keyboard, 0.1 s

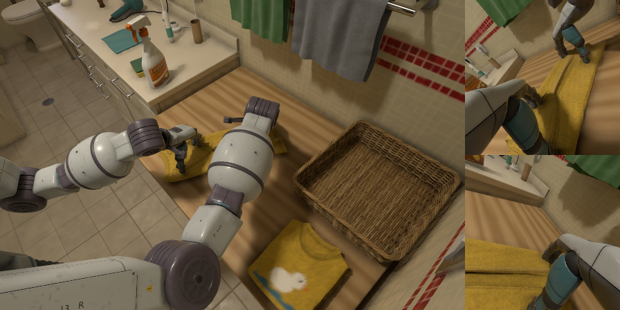R 45 748 657, 0 100 1, 18 -1 98, 100, tips 22 -3 153, 29 118 155, 6 118 154. L -201 747 576, 0 100 2, -36 2 -93, 97, tips 21 1 153, 30 -116 155, 6 -117 154. Base. Camera 771, -5 79 61, 100 7 0

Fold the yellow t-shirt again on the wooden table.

R> x1 L> r1 s1
